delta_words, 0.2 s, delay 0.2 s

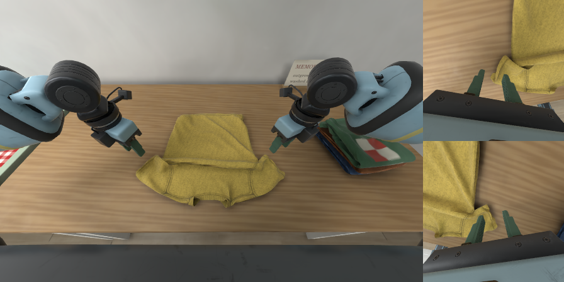R 210 350 256, -6 100 3, 88 3 47, 40. L -232 348 242, 6 100 4, 90 -4 -42, 39. Base. Head 0 52. Camera 1226, 0 79 62, 100 0 0

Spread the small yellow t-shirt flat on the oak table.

R left 9 up 20 away 36 tipaway 3 cw 5 close 3 L right 9 up 21 away 43 tipaway 3 ccw 3 E501500
